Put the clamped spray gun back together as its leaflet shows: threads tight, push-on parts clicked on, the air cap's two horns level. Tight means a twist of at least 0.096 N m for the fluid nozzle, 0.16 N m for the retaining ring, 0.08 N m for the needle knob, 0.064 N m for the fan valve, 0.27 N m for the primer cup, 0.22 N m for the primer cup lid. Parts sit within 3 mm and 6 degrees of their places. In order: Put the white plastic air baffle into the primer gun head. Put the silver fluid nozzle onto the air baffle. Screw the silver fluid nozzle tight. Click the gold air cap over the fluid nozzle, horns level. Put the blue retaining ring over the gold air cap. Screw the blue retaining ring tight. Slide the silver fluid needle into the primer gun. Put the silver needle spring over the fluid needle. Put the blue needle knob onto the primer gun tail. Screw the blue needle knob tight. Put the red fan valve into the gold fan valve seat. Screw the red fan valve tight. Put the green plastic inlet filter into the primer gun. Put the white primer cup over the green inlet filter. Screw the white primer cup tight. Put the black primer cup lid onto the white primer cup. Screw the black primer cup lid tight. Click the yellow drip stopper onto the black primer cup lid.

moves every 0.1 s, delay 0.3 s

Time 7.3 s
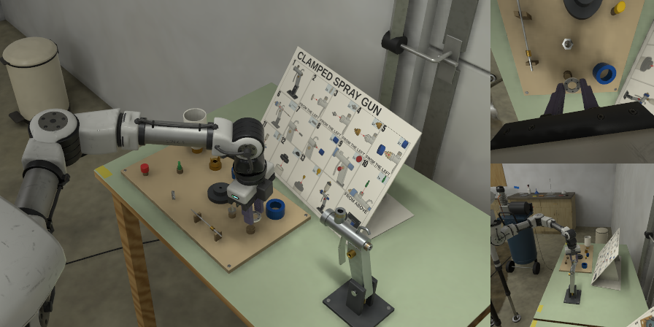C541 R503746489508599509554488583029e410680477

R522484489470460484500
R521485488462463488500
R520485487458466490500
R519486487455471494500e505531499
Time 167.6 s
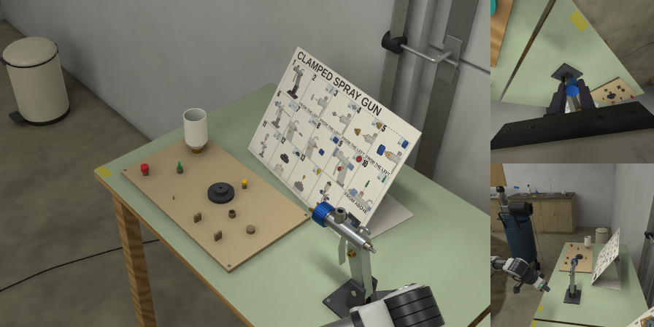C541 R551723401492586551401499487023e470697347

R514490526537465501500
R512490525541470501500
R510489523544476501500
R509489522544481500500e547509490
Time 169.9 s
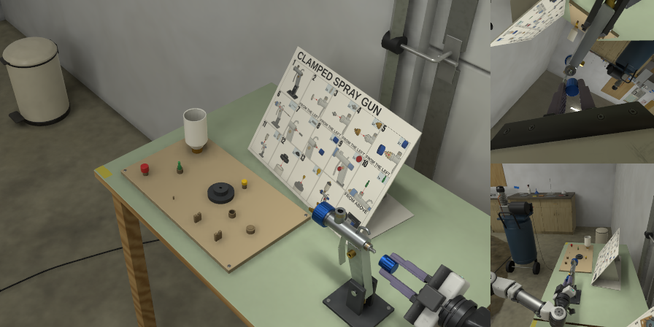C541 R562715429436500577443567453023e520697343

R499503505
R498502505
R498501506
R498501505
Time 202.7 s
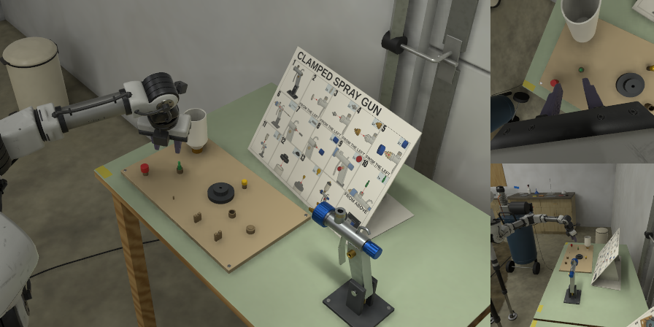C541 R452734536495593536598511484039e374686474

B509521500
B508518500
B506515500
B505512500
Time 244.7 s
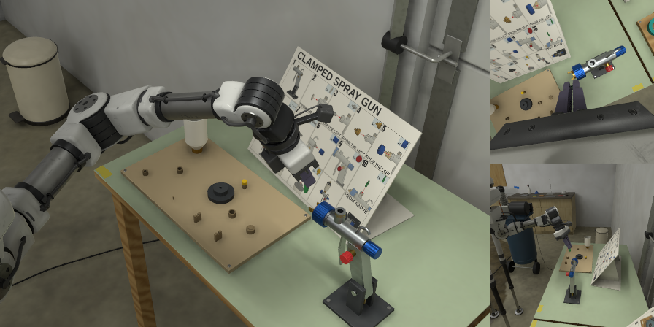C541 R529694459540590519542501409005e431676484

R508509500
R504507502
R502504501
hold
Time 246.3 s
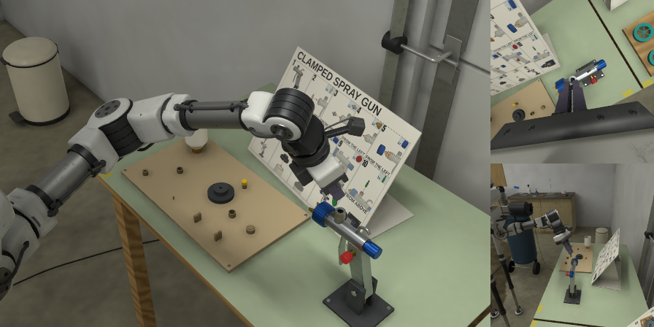C541 R540695452541589517538500408005e439675479

R504504502
R504504502
R504504502
R503504502
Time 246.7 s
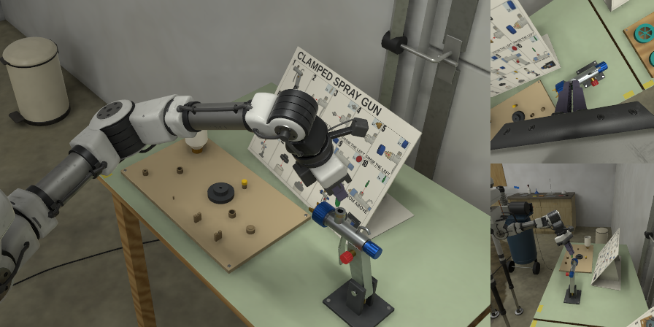C541 R541697453542589517538500407005e440676479

R502505501
R501506501
R501506501
R500506500
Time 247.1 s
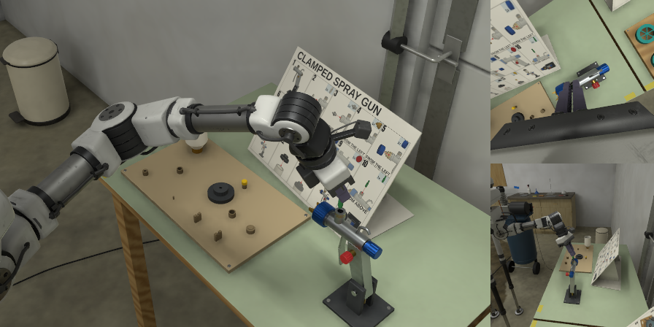C541 R543698454541589517538500407005e441677478

R500506500
R500506500
R500506500
R500506500
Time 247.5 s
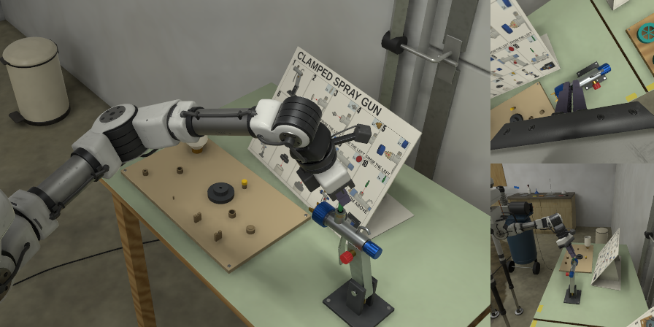C541 R543701454542589517538500407005e441678479

R500506500
R500506500
R500506500
R500505500
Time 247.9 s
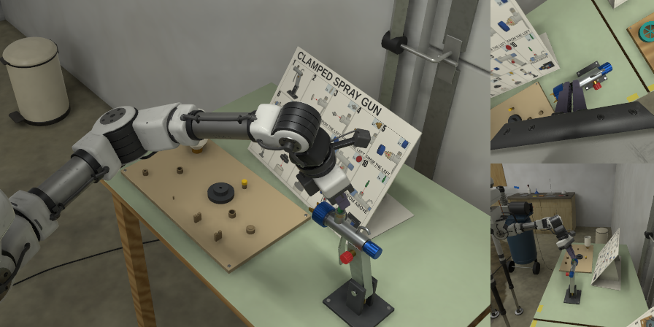C541 R543703454542589517538500407005e441680479

R500504500
hold
R500501500
hold
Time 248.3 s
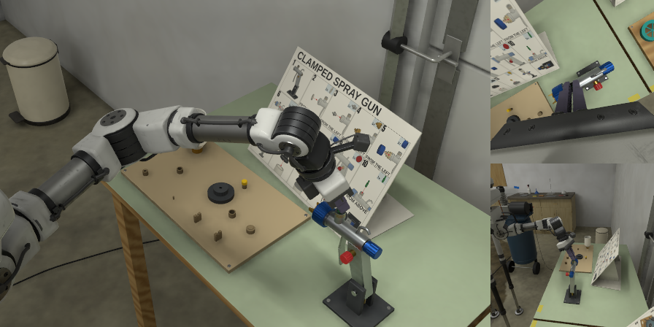C541 R543705454542589517538500407005e440681479

hold
R500500500500500500517
hold
hold
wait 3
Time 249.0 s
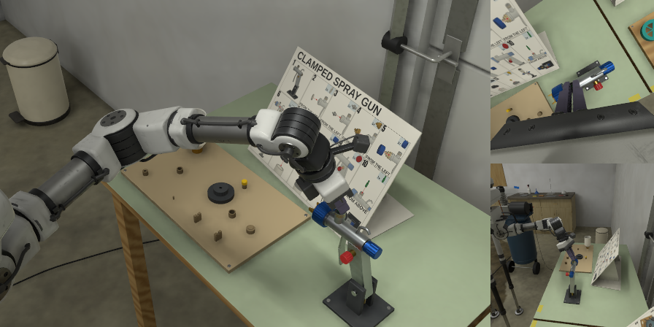C541 R543706454542589517538500407005e440681479

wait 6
R498495499
R495489498499499500500
R491485502499497499500
R488485508499494499509e490491505
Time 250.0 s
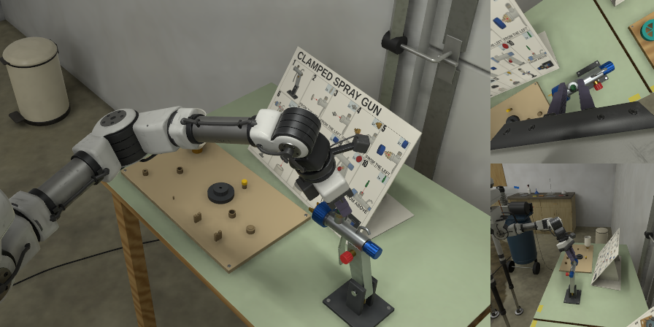C541 R543706454542589517538500407022e440681479

R483486519497487498500e485492508
R479487529495480497518e479494511
R473490540492472496500
R470492547489466495510
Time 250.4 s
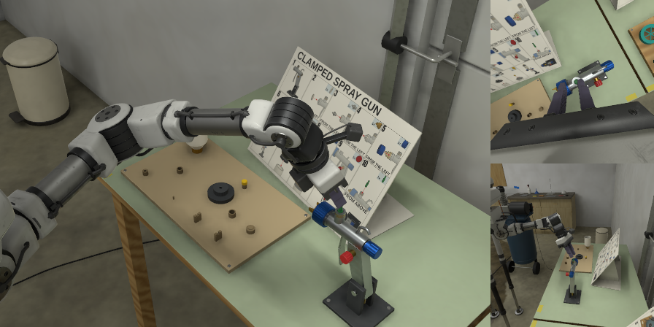C541 R539700456542589518543498410022e438679481

R467495551487462494500
R467497551486460493506
R467499551485458493500e473507511
R468501550484457493506e475506509
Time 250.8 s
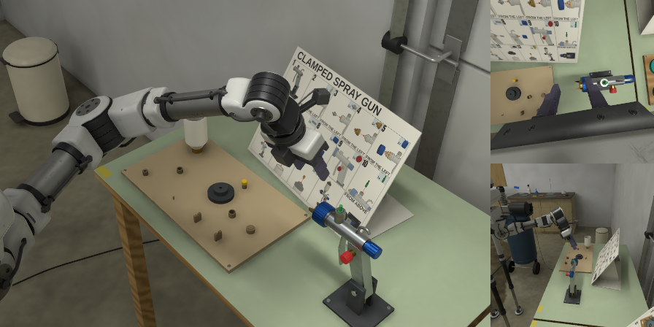C541 R529696472539589523575485435048e429678486

R468502549484457493500e475507508
R468504548485457493506e474499507
R468506547485456493500e475496506
R469507547485455494506e478500504
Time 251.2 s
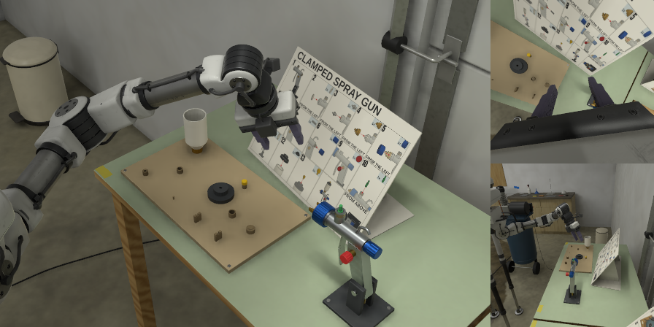C541 R516696492533591525594468491060e418682490

R469509546485455494500e484506504
R470509545485456495505e483496503
R469511544485455495500e482495502
R468513544486455496500e487500501
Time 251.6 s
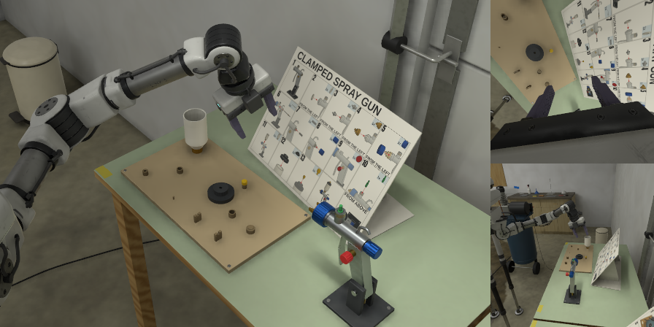C541 R503698511526594524577465553072e408683493

R469514544487454497500e495504501
R469515543487455498500e498502501
R469518543487455500500
R469520543488455501500
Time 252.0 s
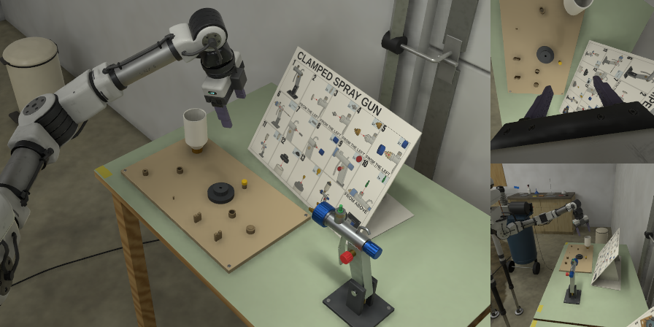C541 R491703529518596519528477593077e402682494

R470522542489456502500
R470523540490459503500
R473523535492465504500
R478522528494472504500
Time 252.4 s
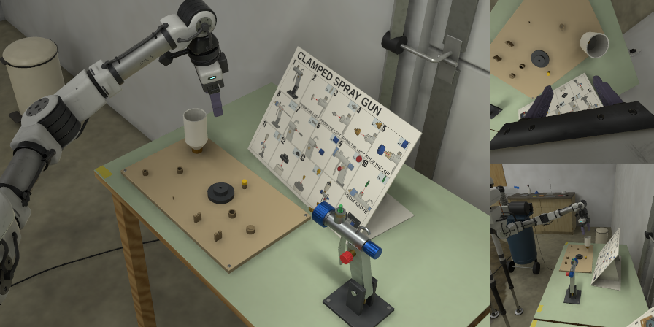C541 R479710546509599510467494594077e403683494

R485522519496482503500
R491522512498490502500
R497520506499496501500
R499515502
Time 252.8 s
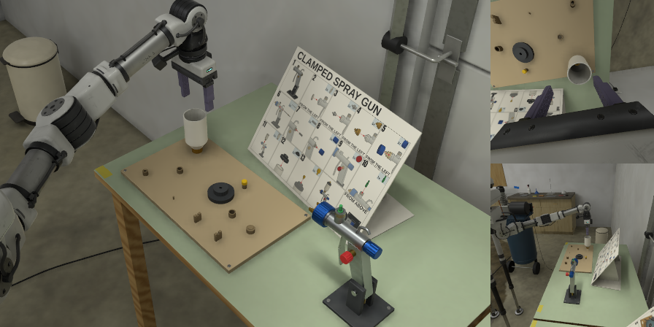C541 R469719560502600501428500570077e410683492

R501508500
R500504500501500500500
hold
hold
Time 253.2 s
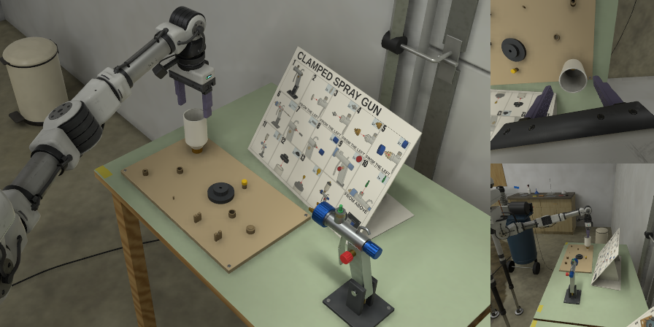C541 R467726562500600499424501565077e414685492

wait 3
R500506500
R500512500
R499519501
R499522501
